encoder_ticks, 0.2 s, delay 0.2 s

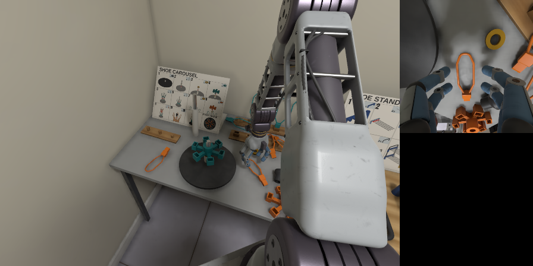R joints 27 55 108 -9 22 69, 683 -243 14, -9 -1 -100, 4 -100 1, 59, tips 18 -37 147, 18 37 147, -18 37 147, -18 -37 147. Torso joints 483. Base. Head -19 44. Camera 251 163 698, 68 -23 -69, -32 -95 0
2359,2677,3271,1949,2296,2829,59,18,-37,147,18,37,147,-18,37,147,-18,-37,147,483,0,0,2048,1833,2549

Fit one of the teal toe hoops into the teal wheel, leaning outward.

2374,2630,3295,2022,2158,2847,59,18,-38,147,18,37,147,-18,38,147,-18,-37,147,483,0,0,2048,1833,2549
